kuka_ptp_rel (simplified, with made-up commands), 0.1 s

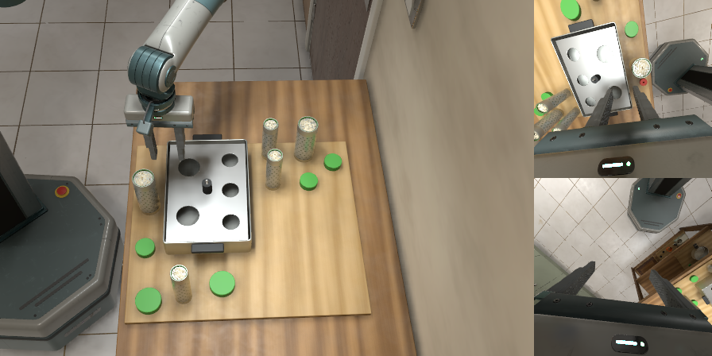R joints 111 58 -89 129 -70 97 -108, 441 -280 321, 0 0 -100, 0 100 0, 128. L joints 93 63 -94 129 -91 87 23, 467 311 168, 1 0 -100, -69 -72 -1, 47. Torso joints 740. Base. Camera 1124 -74 1252, -37 39 -85, 68 73 4

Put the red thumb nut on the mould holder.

R: PTP_REL {A1 0.08, A2 -0.03, A3 0.05, A4 -0.05, A5 0.10, A6 0.07, A7 0.00}
L: PTP_REL {A1 0.51, A2 -0.32, A3 -0.59, A4 1.77, A5 0.13, A6 -0.21, A7 10.80}
SET_torso({t1 -0.8})
